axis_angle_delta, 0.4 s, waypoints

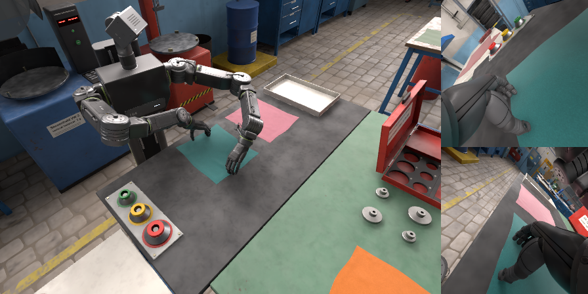R 280 184 832, 0 2 -100, 0 100 2, 62, tips 12 0 104, 17 75 106, 3 74 105, -10 73 103, -23 73 92. L 544 206 832, 1 -2 -100, -24 97 -2, 58, tips 13 -2 104, 18 -71 105, 4 -75 105, -10 -73 103, -22 -70 93. Base. Camera 1145 -218 1659, -62 37 -69, 55 84 -4

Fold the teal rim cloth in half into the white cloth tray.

right position: 0.1 0.5 -0.4; rotation: 0.59 0.79 0.19 0.2; gripper: 4.5; thumb: 0.1 0.2 0.0; index: 0.0 -0.6 0.0; middle: 0.0 -0.6 0.0; ring: 0.0 -0.8 0.0; little: 0.0 -1.0 0.0
left position: 0.0 0.0 -0.4; rotation: -0.71 0.68 -0.18 0.2; gripper: 4.1; thumb: 0.0 -0.2 0.0; index: 0.0 0.7 0.0; middle: 0.0 0.6 0.0; ring: 0.0 0.8 0.0; little: -0.1 0.5 -0.1
base: 0.0 0.0 0.0
